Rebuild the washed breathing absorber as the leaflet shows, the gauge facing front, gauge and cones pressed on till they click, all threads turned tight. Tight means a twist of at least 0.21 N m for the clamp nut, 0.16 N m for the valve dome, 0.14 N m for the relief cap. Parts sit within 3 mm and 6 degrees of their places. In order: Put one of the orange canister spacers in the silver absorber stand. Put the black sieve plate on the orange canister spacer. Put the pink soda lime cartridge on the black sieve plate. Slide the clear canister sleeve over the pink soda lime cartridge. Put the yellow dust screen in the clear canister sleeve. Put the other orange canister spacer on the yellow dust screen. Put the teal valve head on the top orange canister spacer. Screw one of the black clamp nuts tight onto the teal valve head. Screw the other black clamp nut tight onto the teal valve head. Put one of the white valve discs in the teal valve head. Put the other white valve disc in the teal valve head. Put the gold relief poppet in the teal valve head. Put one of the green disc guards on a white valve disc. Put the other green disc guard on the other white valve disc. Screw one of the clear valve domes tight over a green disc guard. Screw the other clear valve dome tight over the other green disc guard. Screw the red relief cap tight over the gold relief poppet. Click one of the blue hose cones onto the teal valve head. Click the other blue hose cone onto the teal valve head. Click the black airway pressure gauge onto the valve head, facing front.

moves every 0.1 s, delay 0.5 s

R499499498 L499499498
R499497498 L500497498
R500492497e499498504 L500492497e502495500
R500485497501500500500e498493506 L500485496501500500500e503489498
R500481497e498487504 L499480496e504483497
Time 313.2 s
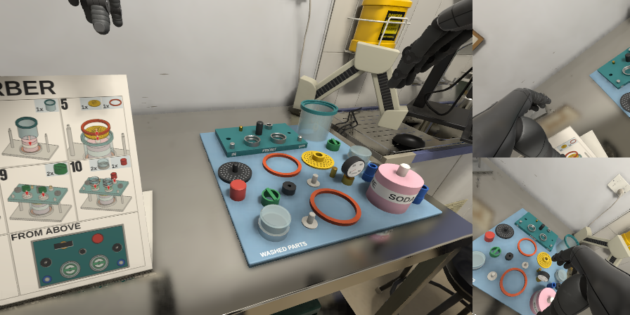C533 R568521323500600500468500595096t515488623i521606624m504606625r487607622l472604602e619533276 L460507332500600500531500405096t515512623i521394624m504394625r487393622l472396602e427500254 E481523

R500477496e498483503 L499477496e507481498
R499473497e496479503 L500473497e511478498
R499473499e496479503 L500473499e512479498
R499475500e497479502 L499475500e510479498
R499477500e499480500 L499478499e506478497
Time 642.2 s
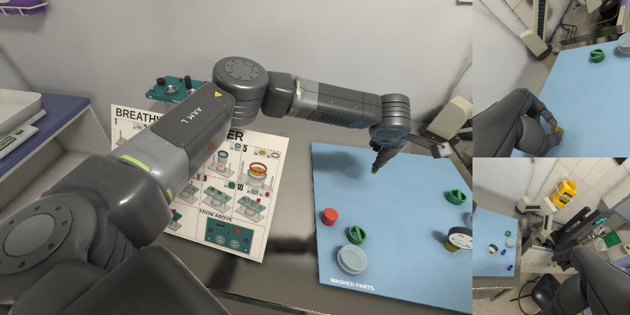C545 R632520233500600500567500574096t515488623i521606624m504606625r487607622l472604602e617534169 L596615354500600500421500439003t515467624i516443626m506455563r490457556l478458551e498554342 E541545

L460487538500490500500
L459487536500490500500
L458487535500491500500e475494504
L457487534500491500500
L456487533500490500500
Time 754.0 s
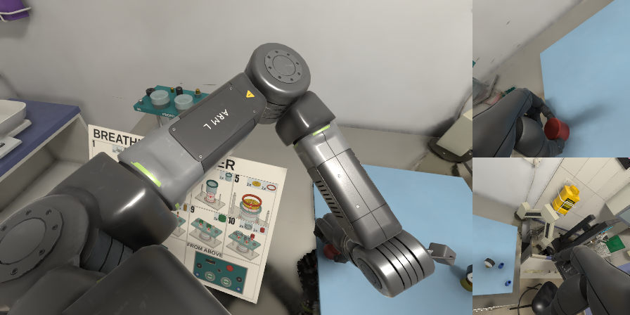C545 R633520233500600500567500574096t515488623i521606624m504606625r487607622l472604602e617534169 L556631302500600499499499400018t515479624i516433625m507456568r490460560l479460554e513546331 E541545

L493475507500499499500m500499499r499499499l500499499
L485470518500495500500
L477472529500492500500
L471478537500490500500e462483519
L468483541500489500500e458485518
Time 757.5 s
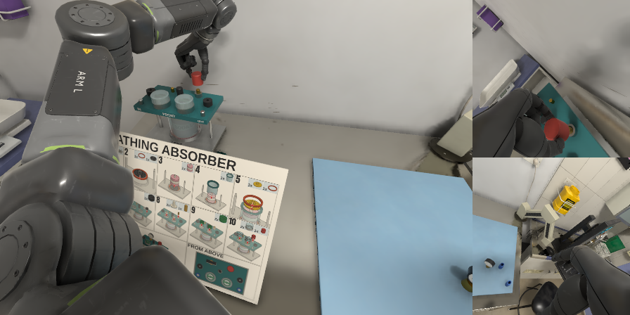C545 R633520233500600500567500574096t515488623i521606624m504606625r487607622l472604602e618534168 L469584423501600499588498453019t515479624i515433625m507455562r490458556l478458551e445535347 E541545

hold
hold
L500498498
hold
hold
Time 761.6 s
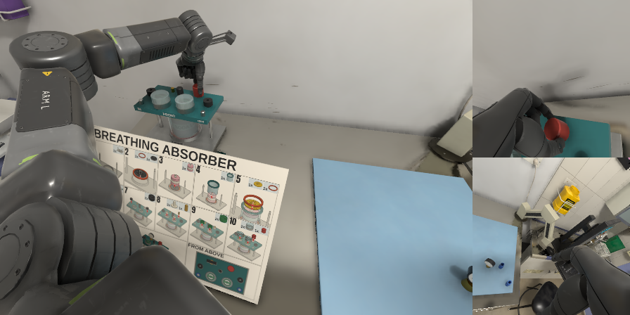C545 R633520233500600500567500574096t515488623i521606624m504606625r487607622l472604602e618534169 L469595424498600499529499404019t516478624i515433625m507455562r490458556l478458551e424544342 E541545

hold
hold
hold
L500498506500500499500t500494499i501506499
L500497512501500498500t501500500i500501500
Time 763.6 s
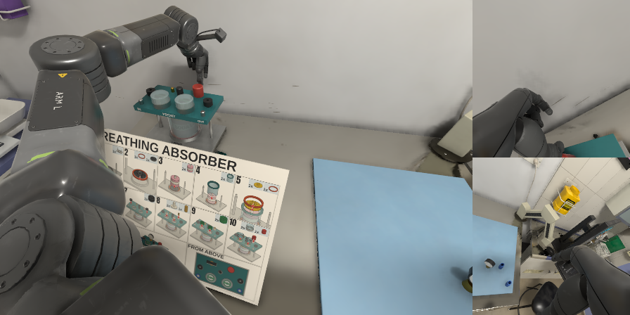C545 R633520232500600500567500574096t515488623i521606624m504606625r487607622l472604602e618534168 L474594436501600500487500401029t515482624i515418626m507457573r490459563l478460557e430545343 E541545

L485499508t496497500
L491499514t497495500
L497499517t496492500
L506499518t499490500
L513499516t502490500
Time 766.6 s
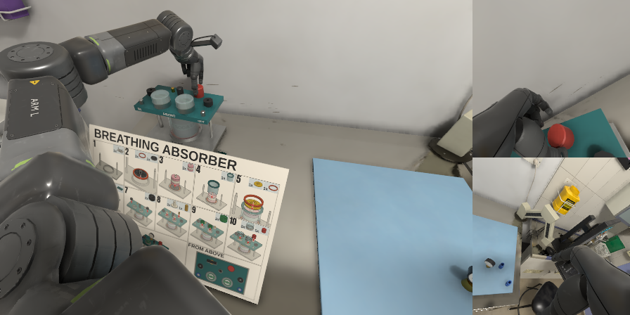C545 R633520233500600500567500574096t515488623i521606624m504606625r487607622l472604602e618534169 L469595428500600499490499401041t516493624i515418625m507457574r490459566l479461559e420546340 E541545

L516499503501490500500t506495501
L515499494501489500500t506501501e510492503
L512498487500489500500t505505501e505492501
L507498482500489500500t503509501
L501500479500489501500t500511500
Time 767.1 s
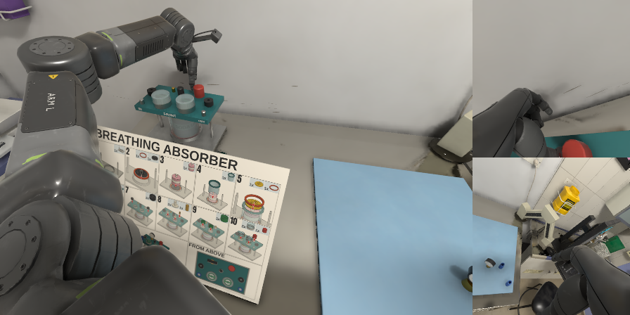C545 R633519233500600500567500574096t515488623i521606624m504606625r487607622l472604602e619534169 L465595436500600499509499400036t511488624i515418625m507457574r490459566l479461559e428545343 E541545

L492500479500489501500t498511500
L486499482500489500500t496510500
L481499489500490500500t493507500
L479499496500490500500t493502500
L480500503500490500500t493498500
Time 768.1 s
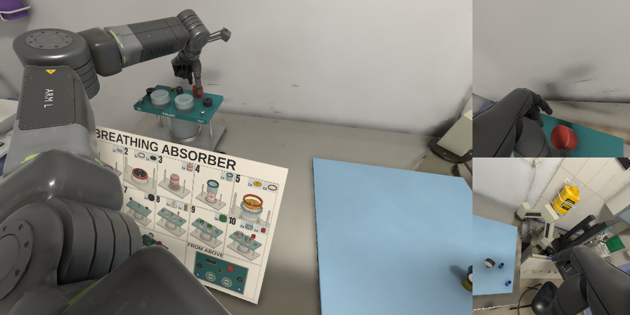C545 R633519233500600500567500574096t515488623i521606624m504606625r487607622l472604602e618534169 L464595428500600500546500411044t517497624i515418625m507457574r490459566l479461559e427543343 E541545

L517499504500489500500t509497500
L520499497501490501500t509502501
L523500490501490501500t507507501
L524500484500490500500t504511501e514493502
L513499476500490500500t500512501e499494499
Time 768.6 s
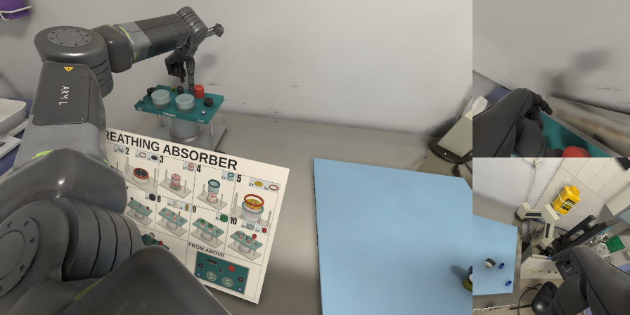C545 R633519233500600500567500574096t515488623i521606624m504606625r487607622l472604602e618534169 L459595434500600500562500421036t507488624i515418625m507457574r490459566l479461559e435543346 E541545

L501498472500490500500t498506500e486497496
L497500479500493500500t497502500e487497495
L500501490t497499500e497498499
Lt498499500
hold
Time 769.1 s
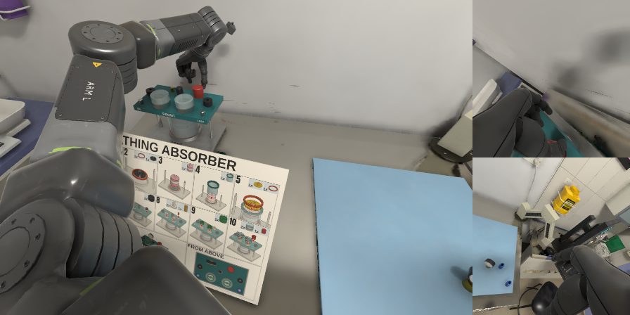C545 R633519233500600500567500574096t515488623i521606624m504606625r487607622l472604602e618534168 L468596431500600500576500435032t518484624i515418625m507457574r490459566l479461559e445541347 E541545

hold
hold
Lt500497500i500503500
L500498499500501500500t500495500i500505500
Li500505500
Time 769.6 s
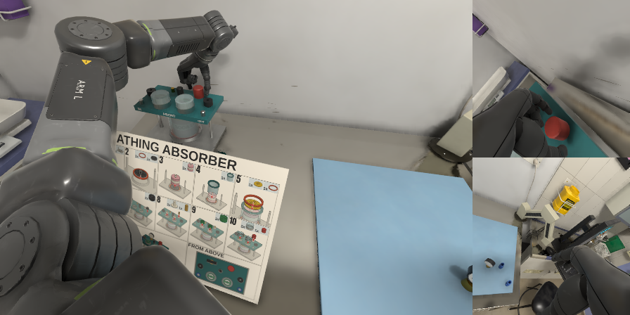C545 R633519233500600500567500574096t515488623i521606624m504606625r487607622l472604602e618534169 L469596424500600500582500442037t516489624i515418625m507457574r490459566l479461559e441540347 E541545

Lt500496500i500505500
L499499499500501500500t500496500i500505500
Li500505500
Lt500497500i500505500
L500499499500501500500t500496500i500505500
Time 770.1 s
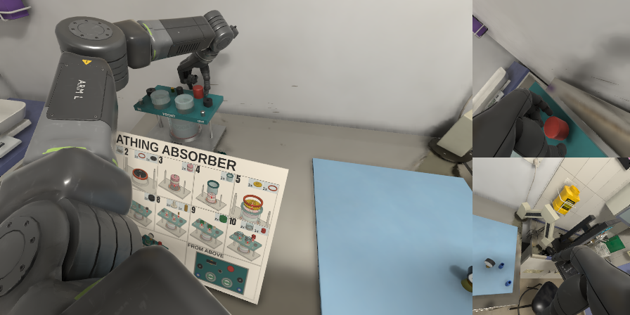C545 R633520233500600500567500574096t515488623i521606624m504606625r487607622l472604602e618534169 L469596424500600500581500442032t515486624i515421626m507457574r490459566l479461559e441540347 E541545

L500499499500504500500i500505500
L500499499500515500500t500496500i500501500
L500499499500527499500t500496500
L500499499500534499500t499496500
L499499500500536500500t499501500i500503499
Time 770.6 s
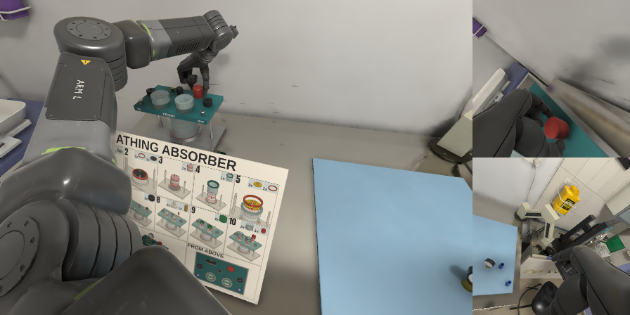C545 R633520233500600500567500574096t515488623i521606624m504606625r487607622l472604602e618534169 L469596424500600500581500441023t515481624i515428626m507457574r490459566l479461559e440540347 E541545

L499499500500535500500t499492498i501512497m500500499r500500499l500500499
L500498499500535499500t501483496i503520495m500500497r500500497l500500498e474506487
L500499499500535499500t502475493i504524493l501500497
L500498499501534499500t501476493m500500497r500500497l501499497
L501498499501525500500t499476493i503524492m500500497r500500497
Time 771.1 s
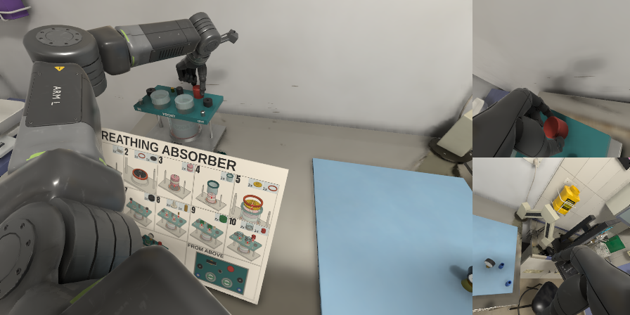C545 R633520233500600500567500574096t515488623i521606624m504606625r487607622l472604602e618534169 L469596424500600499550499413019t516477624i515429626m507457574r490459566l479461559e430542344 E541545

L501498500500517500500m500500497l501499498
L501498500500513500500t496477493m500500497r500500497l500500498
L501499499500512500500
L502499499500512500500t494477492m500500497r500499497l500500498
L501499499500498500500
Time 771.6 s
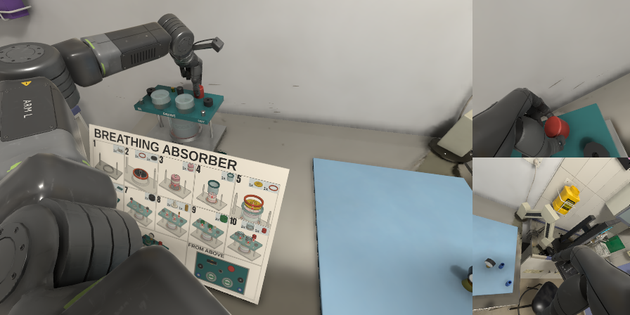C545 R633519233500600500567500574096t515488623i521606624m504606625r487607622l472604602e618534169 L469596424500600500490500401016t520475624i515431625m507456570r490459562l479461556e418546338 E541545

Lt494477493m500500497r500499498l500499498
hold
L500498500500500500500
Lm500499499r500499499l500499499
L500499499500501500500
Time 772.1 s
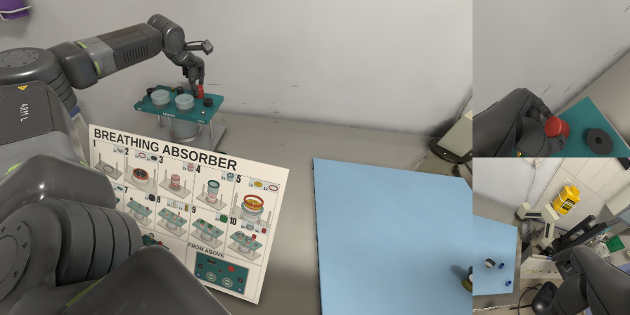C545 R633519233500600500567500574096t515488623i521606624m504606625r487607622l472604602e618534169 L469596424500600500469500405016t520475624i514432625m507456566r490459558l479460553e416548337 E541545

L500499499500504500500
L500498500500507500500t495476493r499499499
hold
hold
Lt495478493
Lt496489497i502511497
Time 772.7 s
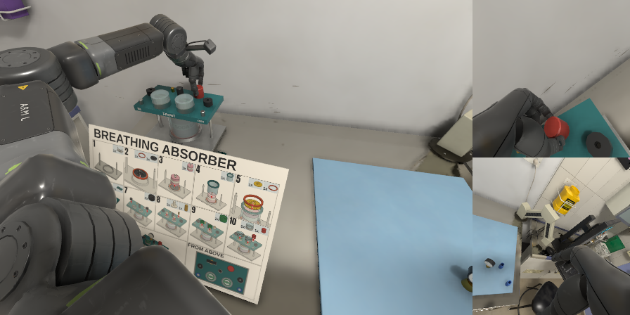C545 R633519233500600500567500574096t515488623i521606624m504606625r487607622l472604602e618534169 L469596424500600500475500403017t518475624i514432625m507455563r490458556l478459551e416548337 E541545

L500498499t500501500i500499500
L500493499
L500486499t499502500i500499500
L501478499t499502500i500498500
L501475499t500503500i500497500
L500480498t498505500i500494500m500501505r500501502l500501501
L500486499m500501506r500502506l501502505
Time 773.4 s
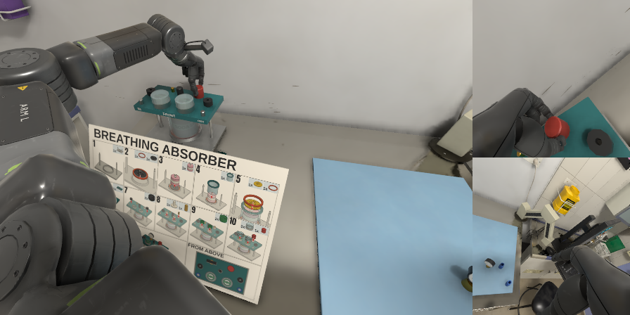C545 R633519233500600500567500574096t515488623i521606624m504606625r487607622l472604602e618534169 L469596424500600500470500405019t520477624i514430625m507455563r490457556l478458551e416548337 E541545

L500492499t497502500m500500506r500501505l501501504
Li501499500m499500506r500501503l501502504
Lm499500505r501502504l501502503
Lt499500500l501501503
Lm500500502r500500501l500500501
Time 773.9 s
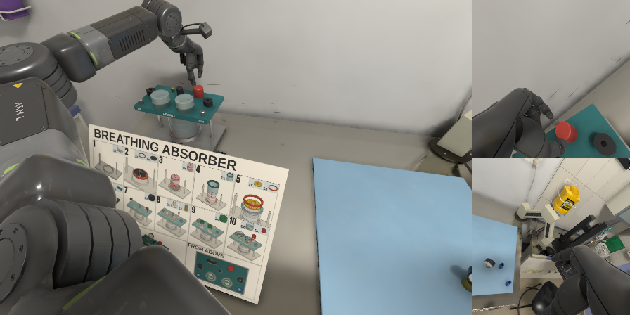C545 R633519233500600500567500574096t515488623i521606624m504606625r487607622l472604602e618534169 L469586424500600500470500405026t518482625i514426625m507456565r490458557l478459552e416546337 E541545

Lt499503500i500495501m500500505r499498500l500499501
Lt500512501i503486501m499497522r499498500
Lt500522500i505477500m499475542r500500502
Lt500525498i505479498m500451544r500500502l500500501
Lt500518497i503485497m501442528
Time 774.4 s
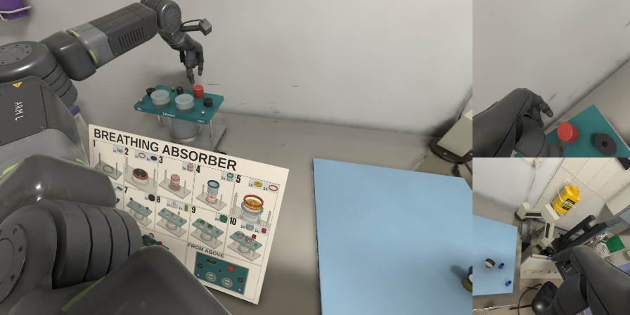C545 R633519233500600500567500574096t515488623i521606624m504606625r487607622l472604602e618534169 L469585424500600500470500405028t515483625i515424625m506456573r491461564l479462558e416546337 E541545

Li504492498m501462509r500500501
Lm501480501
hold
Lt500501500
hold
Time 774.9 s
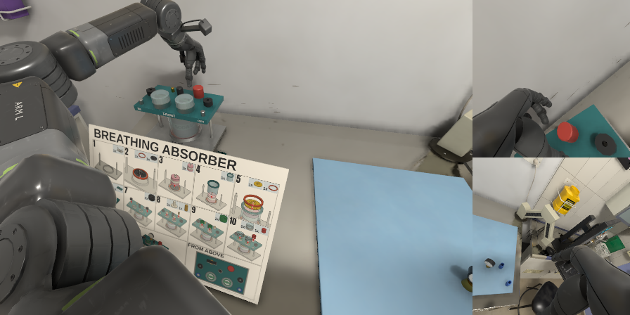C545 R633519233500600500567500574096t515488623i521606624m504606625r487607622l472604602e618534169 L469585424500600500470500405079t515506624i520400625m505424622r490459565l478461559e416546337 E541545

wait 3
L503490499t500491502i500508502m500504500
L508484496t500485502i500514502m500509500
L521489489501502500500t500484501i500515501m500511500
L534499482501503500500t500488500i500511500m500511500e504495502
L542507478500503500500t500490500i500510500m500512500e508493504
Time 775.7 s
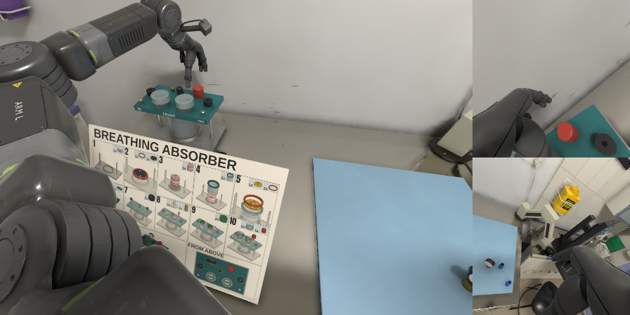C545 R633519233500600500567500574096t515488623i521606624m504606625r487607622l472604602e618534169 L469585424500600500470500405096t515513623i524394624m506393626r490459566l478461559e416546337 E541545

L545510478500503500500t500493500i500511500m500512500
L545511478500503500500t500492500i500511500m500512500
L546511477500503500500t500495500i500504500m500511500
L545511477500503500500i500503500m500505500
L544511477500503500500t500497500m500504500e520491508
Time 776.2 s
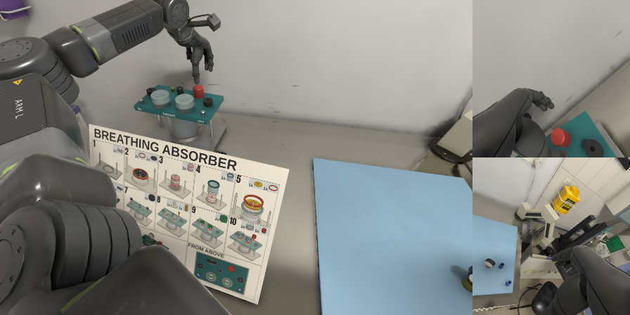C545 R633519233500600500567500574096t515488623i521606624m504606625r487607622l472604602e618534169 L477582420500600501467500405073t515496624i524410626m506405625r490459566l478461559e418544338 E541545

L543511477500503499500t500498500i500503500
L544510477500503499500t501490499i500506499m500506499r500500499l501500499
L545511478499504500500t500499500i500501500m500501500r500500501l501500500
L544511478500504500500i500498500m500499500
L544511478500503500500i500497500r500500501l500500501e532493507
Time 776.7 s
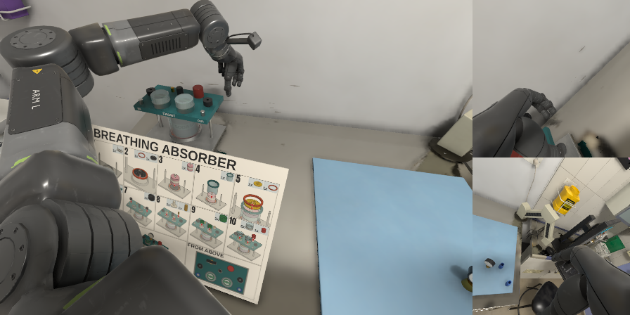C545 R633519233500600500567500574096t515488623i521606624m504606625r487607622l472604602e618534169 L501587407499600501462501407049t515486624i524421626m506422626r490459566l478461559e425541342 E541545

L544511477500503500500e536492506
L544510478500503500500
L543511477500503499500
L544511477500503499500
L543511478500503500500e540501501
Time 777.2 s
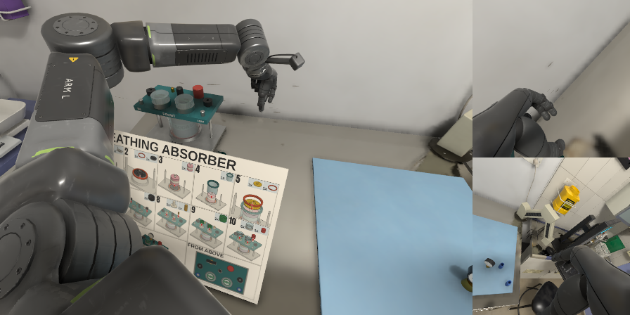C545 R633520233500600500567500574096t515488623i521606624m504606625r487607622l472604602e618534169 L525594395500600500456500410042t515482624i524425625m506425625r490460566l479461559e439538346 E541545

L538513481500503500500e537501499
L531515484
L518517490500501499500
L506515495
L499509499
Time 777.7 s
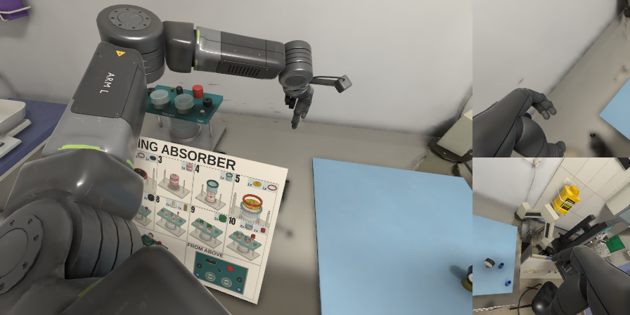C545 R633519233500600500567500574096t515488623i521606624m504606625r487607622l472604602e618534169 L549600383500600500452500413045t515484624i524423625m506423625r490460566l479461560e459537349 E541545

hold
hold
hold
hold
hold
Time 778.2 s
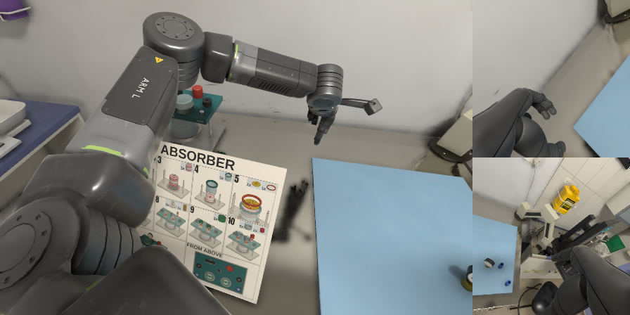C545 R633520233500600500567500574096t515488623i521606624m504606625r487607622l472604602e617534169 L563609376500600500449500414045t515484624i524423625m506423625r490460566l479461560e473540348 E541545

L498499500
L497499501
hold
hold
hold
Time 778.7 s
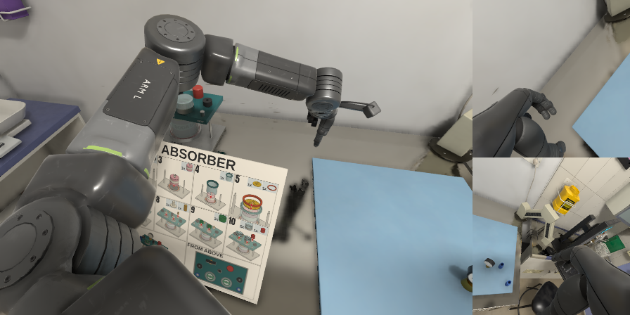C545 R633520233500600500567500574096t515488623i521606624m504606625r487607622l472604602e617534169 L563610375500600500449500414045t515484624i524423625m506423625r490460566l479461560e473540348 E541545

B498497497
B491488487
B482476473
B473466461
B467459453
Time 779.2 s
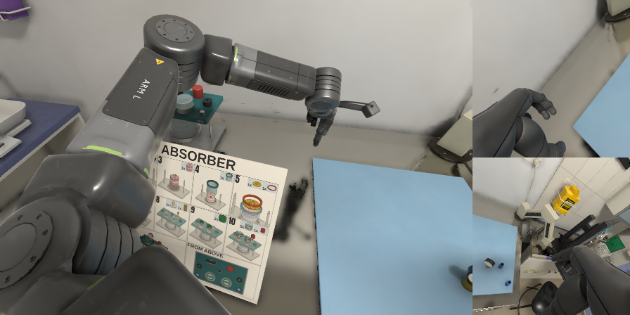C545 R633520233500600500567500574096t515488623i521606624m504606625r487607622l472604602e617534169 L562610376500600500449500414045t515484624i524423625m506423625r490460566l479461560e473540348 E541545

B464456450
B466457451
L497501504500500500500 B471462457
B477471467
B486483480
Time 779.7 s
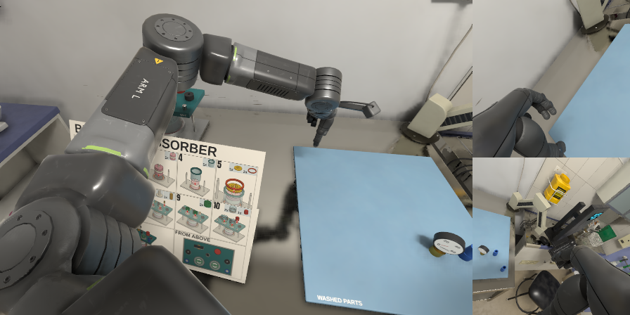C545 R633519231500600500567500574096t515488623i521606624m504606625r487607622l472604602e618534170 L562610374500600499449500414045t515484624i524423625m506423625r490460566l479461560e470540348 E541545

hold
hold
hold
hold
hold
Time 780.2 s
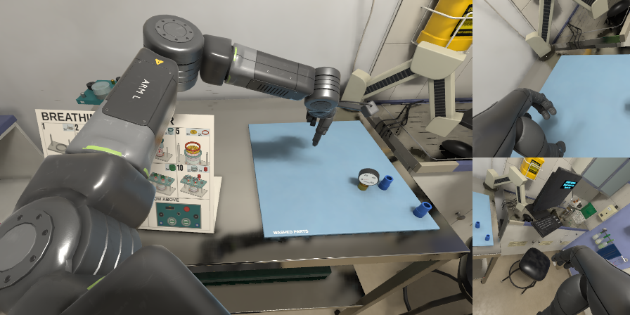C544 R632520234500600501567500574096t515488623i521606624m504606625r487607622l472604602e617534174 L562609377500600501449501414045t515484624i524423625m506423625r490460566l479461560e470540352 E541545

hold
hold
hold
L498501502
hold
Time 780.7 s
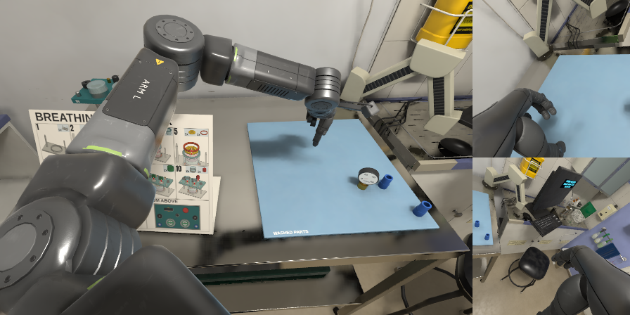C545 R633519233500600500567500574096t515488623i521606624m504606625r487607622l472604602e618534167 L563610375500600500449500414045t515484624i524423625m506423625r490460566l479461560e473540347 E541545

L499499500
L501492498
L504483496
L517485489500502500500
L533495482500504500500
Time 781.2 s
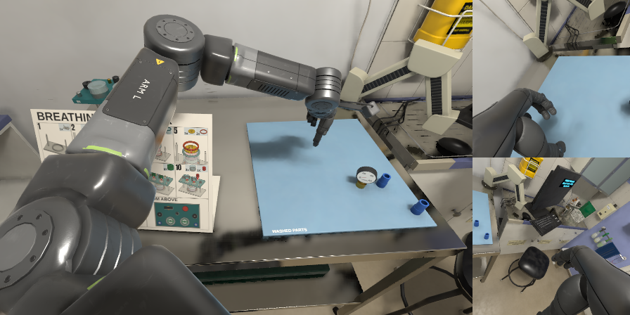C545 R633520233500600500567500574096t515488623i521606624m504606625r487607622l472604602e617534169 L562610376500600500449500414045t515484624i524423625m506423625r490460566l479461560e473540348 E541545

L544505477500505500500e542505491
L547508476500505500500e545504487
L547509475500505500500
L546508475500505499500
L546508475500505499500
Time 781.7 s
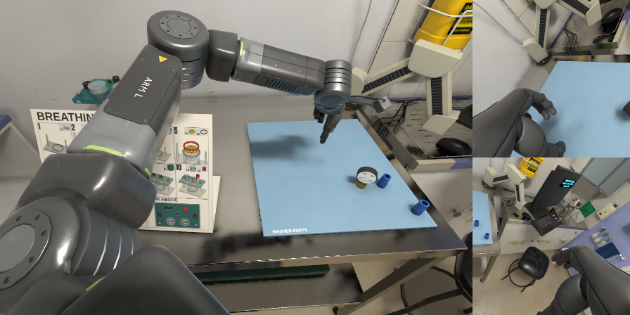C545 R633519232500600500567500574096t515488623i521606624m504606625r487607622l472604602e618534169 L568605373500600500447500415045t515484624i524423625m506423625r490460566l479461560e475539348 E541545

L544508477500505499500
L538513480500504499500e537514476
L530520483501503499500
L517522490
L506520496
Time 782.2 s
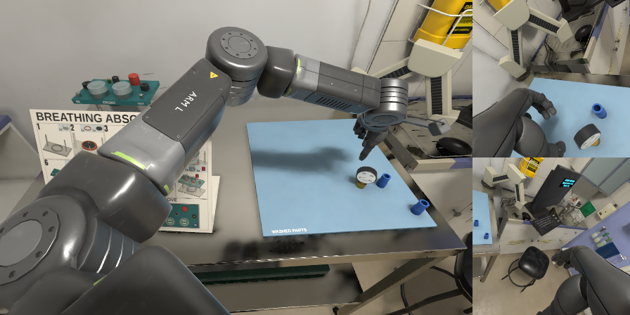C545 R633520232500600500567500574096t515488623i521606624m504606625r487607622l472604602e617534169 L593610359500600500439500421045t515484624i524423625m506423625r490460566l479461560e498543340 E541545

L499512501500500500500
L498504500
hold
L499499499
Lt500498500i500501500m500501500
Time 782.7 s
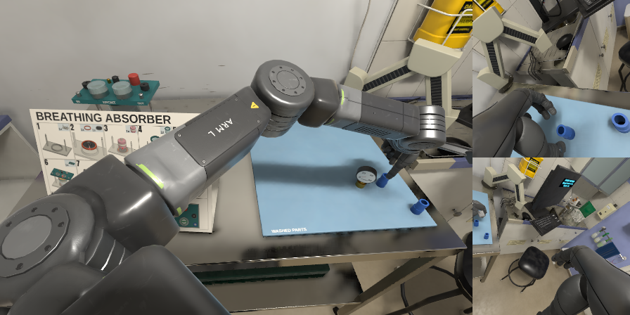C545 R632519233500600500567500574096t515488623i521606624m504606625r487607622l472604602e617534169 L609620351500600500435500424045t515484624i524423625m506423625r490460566l479461560e515551329 E541545

L498504500t500494500i500505500m500505500
L497511501500500499500
L496515501t500495500i500504500m500505500
L497515501t500495500i500504500m500505500
L499510500t500496500i500504500m500505500
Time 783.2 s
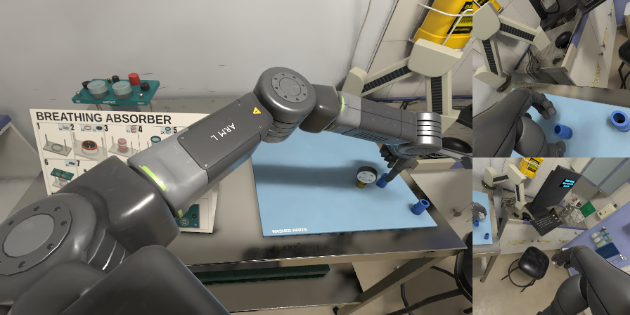C545 R632519233500600500567500574096t515488623i521606624m504606625r487607622l472604602e617534169 L610622351500600500435500424045t515484624i524423625m506423625r490460566l479461560e516554329 E541545

L499503499500501500500t500496500i500504500m500505500
Lt500495500i500504500m500505500
Lt500495500i500504500m500505500
Lt500495500i500504500m500505500
Lt500495500i500504500m500505500
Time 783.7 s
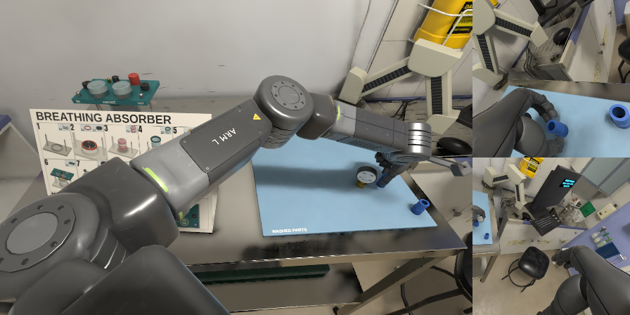C545 R632519233500600500567500574096t515488623i521606624m504606625r487607622l472604602e617534169 L609629351500600500435500424031t515476625i524430625m506431625r490460566l479461560e516557329 E541545

Lt499500500i500504500m500501500
Li500504500
Li500505500
Li500505500
Lt501496499i500501500m500502499
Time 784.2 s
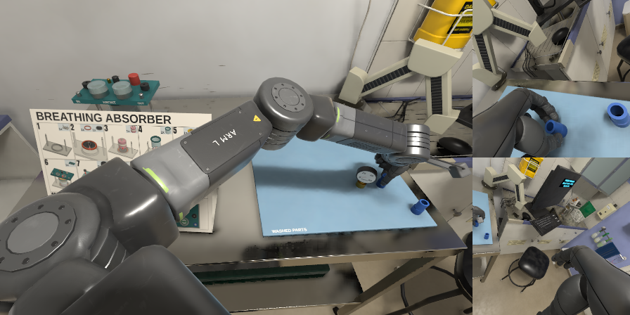C545 R632519233500600500567500574096t515488623i521606624m504606625r487607622l472604602e617534169 L609629351500600500434500425018t515470625i524436625m506437626r490460566l479461560e516558329 E541545

Lt501490498i499501499m500504498r500500498l500500499
Lt502486496i499503498m500506497r500500497l501500497
Lm500506498
Lt501490497m500505498r500500497l501499497
Lt500491498r500500497l501499497
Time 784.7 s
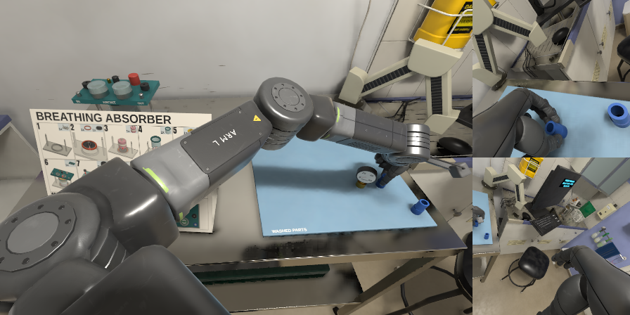C545 R632519233500600500567500574096t515488623i521606624m504606625r487607622l472604602e617534169 L609629351500600500434500425017t514472625i524441626m506438626r490460566l479461560e516558329 E541545

hold
Lr500500497l500500498
hold
Lr500499497l500500498
L498492500
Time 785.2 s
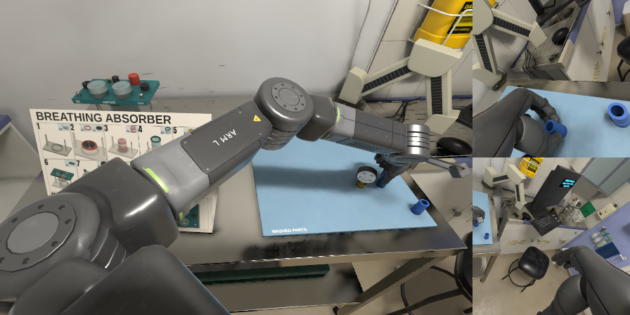C545 R632519233500600500567500574096t515488623i521606624m504606625r487607622l472604602e617534169 L609629351500600500434500425014t515469624i524440625m507438625r490460563l479461556e516558329 E541545

L498482500
L497467501r500499498l500499499e496479503
L494456501
L485451504500499500500
L476455506500497500500r499499499l500499499
L466461511500495500500e470472516
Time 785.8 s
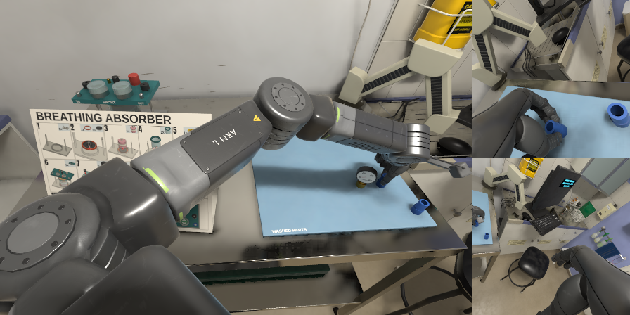C545 R632519233500600500567500574096t515488623i521606624m504606625r487607622l472604602e617534169 L609628351500600500434500425015t515469625i524440625m507438625r490459558l479460553e516558329 E541545

L458471514499493500500t500489497i499505499m499506498e465473516
L451482516499492500500t500488496i499506498m499507497
L449491516500491500500t501487496
L448496516500491500500
L448498516500492501500
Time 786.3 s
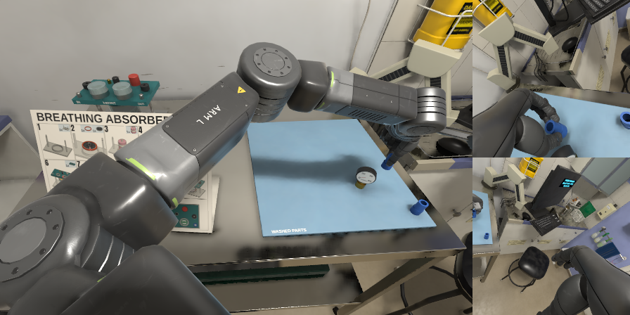C545 R632520233500600500567500574096t515488623i521606624m504606625r487607622l472604602e617534169 L604608353501600500436501423015t515469625i524440625m507438625r490458556l478459551e508545334 E541545

L449498517500492501500e460493509
L448498517499492500500e458494507
L448498516499492500500e456498506
L448499516500492501500t500490497i499504499m500506498e458500504
L448498517500491501500t500491498i499503499m500505499e457502502
